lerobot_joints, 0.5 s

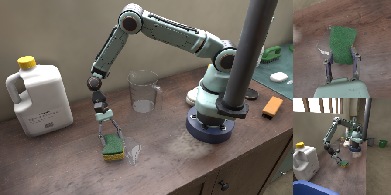R joints -13 64 -8 90 -53 40 83, 309 187 22, -46 44 -77, 70 72 0, 48. Camera 52 607 545, 25 -77 -59, -95 -30 0
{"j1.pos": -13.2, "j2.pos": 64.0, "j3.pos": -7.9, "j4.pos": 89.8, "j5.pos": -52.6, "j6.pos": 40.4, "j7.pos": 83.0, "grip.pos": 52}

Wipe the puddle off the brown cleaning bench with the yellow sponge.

{"j1.pos": -16.8, "j2.pos": 59.9, "j3.pos": -14.0, "j4.pos": 103.7, "j5.pos": -51.8, "j6.pos": 33.0, "j7.pos": 75.0, "grip.pos": 49}
